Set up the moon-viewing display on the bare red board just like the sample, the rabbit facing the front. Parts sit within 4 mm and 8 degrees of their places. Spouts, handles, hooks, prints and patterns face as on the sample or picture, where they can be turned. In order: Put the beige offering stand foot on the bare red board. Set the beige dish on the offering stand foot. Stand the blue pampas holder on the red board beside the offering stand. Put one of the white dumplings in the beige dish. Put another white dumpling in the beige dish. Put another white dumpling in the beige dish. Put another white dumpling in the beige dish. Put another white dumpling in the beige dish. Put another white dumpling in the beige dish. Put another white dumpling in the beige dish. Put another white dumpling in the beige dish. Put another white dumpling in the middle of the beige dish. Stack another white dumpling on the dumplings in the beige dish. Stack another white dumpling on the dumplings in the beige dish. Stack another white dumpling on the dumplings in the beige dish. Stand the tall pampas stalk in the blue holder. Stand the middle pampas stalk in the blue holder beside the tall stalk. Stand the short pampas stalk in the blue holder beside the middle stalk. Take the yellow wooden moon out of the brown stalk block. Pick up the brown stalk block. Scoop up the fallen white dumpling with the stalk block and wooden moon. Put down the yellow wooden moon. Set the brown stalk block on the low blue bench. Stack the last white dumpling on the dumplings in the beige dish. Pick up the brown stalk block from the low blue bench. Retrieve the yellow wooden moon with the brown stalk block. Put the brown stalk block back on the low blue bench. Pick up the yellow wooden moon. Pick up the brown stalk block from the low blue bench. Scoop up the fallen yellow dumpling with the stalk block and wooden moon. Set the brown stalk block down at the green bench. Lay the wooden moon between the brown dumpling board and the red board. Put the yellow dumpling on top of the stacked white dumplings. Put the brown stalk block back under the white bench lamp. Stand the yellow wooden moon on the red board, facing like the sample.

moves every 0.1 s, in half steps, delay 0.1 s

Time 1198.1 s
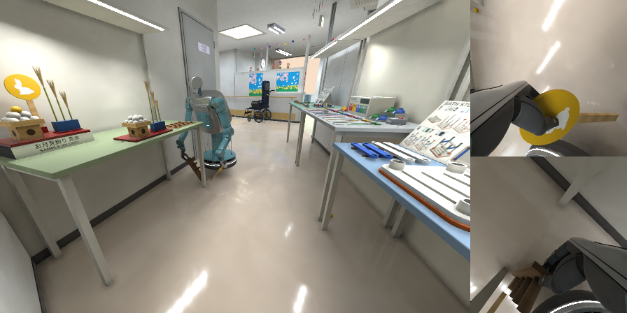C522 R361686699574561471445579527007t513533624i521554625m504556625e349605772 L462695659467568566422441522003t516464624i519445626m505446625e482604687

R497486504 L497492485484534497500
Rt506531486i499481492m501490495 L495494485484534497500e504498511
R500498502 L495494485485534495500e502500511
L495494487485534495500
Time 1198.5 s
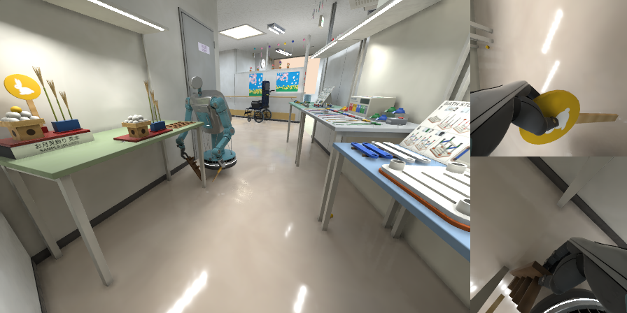C522 R361684700574560471445580526008t513533624i520554625m504556625e348605774 L462694656486576564429448547003t515464624i519446626m505446625e483603689

Ri499480490 L496494487485534495500
L495492485485534495500
L497492485485534495500
Ri496484493 L496494487485534495500
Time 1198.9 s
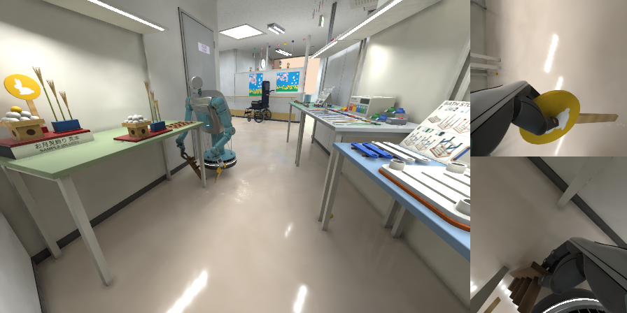C522 R361684700574560471446580526007t514532624i524553625m504556625e348605774 L462693652505583556442457569003t515464624i519446626m505446625e485603690

L496494487485534495500
Ri497483492m500489495 L495494487484534497500
Ri502477489m500492496 L498494487485534495500
L498494487485534495500
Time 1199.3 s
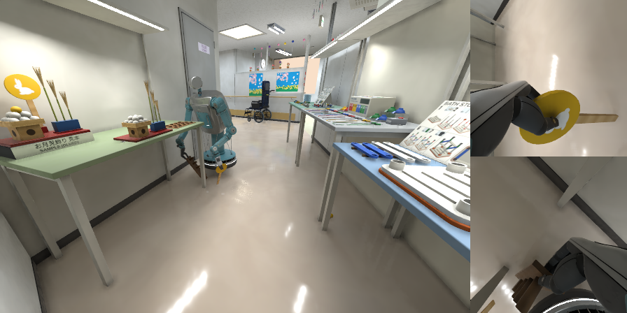C522 R361684700574560471446580526007t514533624i518555625m504555624e348605774 L462692649521588543461468586003t515464624i519446626m505446625e488601691

Ri500478490 L496494487485534495500
Ri499481491 L496494489485534495500
L498494487485534495500
L498494487487534495500
